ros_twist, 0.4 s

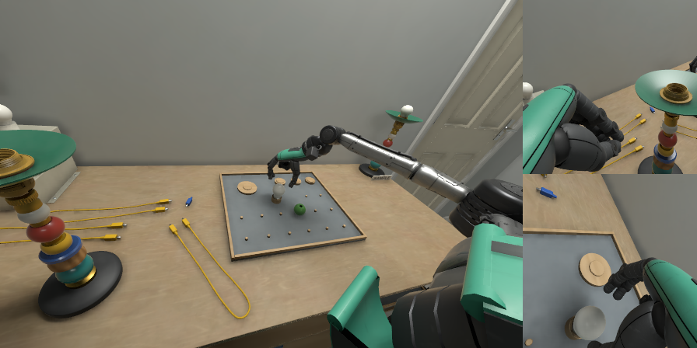R 491 -491 108, 0 0 -100, 95 32 0, 59, tips 15 10 124, 24 84 125, 7 84 125, -10 40 66, -21 39 60. L 565 208 317, -23 -57 -79, -73 63 -25, 0, tips 14 -43 124, 22 -51 126, 4 -52 125, -12 -51 122, -28 -53 109. Base. Head -41 24. Camera 174 -61 470, 58 -60 -56, -64 -76 15

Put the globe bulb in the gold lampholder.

right_twist: {linear: {x: -0.001, y: -0.002, z: -0.060}, angular: {x: 0.00, y: 0.00, z: 0.00}}
right_gripper: {position: 0.059}
right_thumb: {thumb_x: 0.000, thumb_y: 0.000, thumb_z: 0.000}
right_index: {index_x: 0.000, index_y: 0.000, index_z: 0.000}
right_middle: {middle_x: 0.000, middle_y: 0.000, middle_z: 0.000}
right_ring: {ring_x: 0.000, ring_y: 0.000, ring_z: 0.000}
right_little: {little_x: 0.000, little_y: 0.000, little_z: 0.000}
left_twist: {linear: {x: 0.000, y: 0.000, z: 0.000}, angular: {x: 0.00, y: 0.00, z: 0.00}}
left_gripper: {position: 0.000}
left_thumb: {thumb_x: 0.000, thumb_y: 0.000, thumb_z: 0.000}
left_index: {index_x: 0.000, index_y: 0.000, index_z: 0.000}
left_middle: {middle_x: 0.000, middle_y: 0.000, middle_z: 0.000}
left_ring: {ring_x: 0.000, ring_y: 0.000, ring_z: 0.000}
left_little: {little_x: 0.000, little_y: 0.000, little_z: 0.000}
cmd_vel: {linear: {x: 0.000, y: 0.000}, angular: {z: 0.000}}
head: {pan: 0.00, tilt: 0.00}
